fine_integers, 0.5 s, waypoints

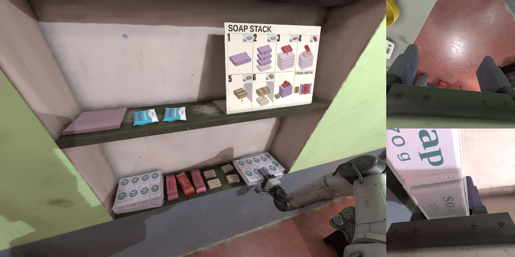R 319 -683 81, 88 -47 -2, 1 -2 100, 40. L 485 389 409, 0 0 -100, 0 -100 0, 94. Head -42 33. Camera 225 -60 715, 62 -57 -55, -67 -74 0
31936,-68307,8058,14241,8453,8376,3992,48505,38870,40924,31416,8,2,9400,-7401,5756

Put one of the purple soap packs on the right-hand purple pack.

27593,-76980,7719,14118,8250,8264,2618,48536,38766,40900,31416,9,5,9400,-7396,5761
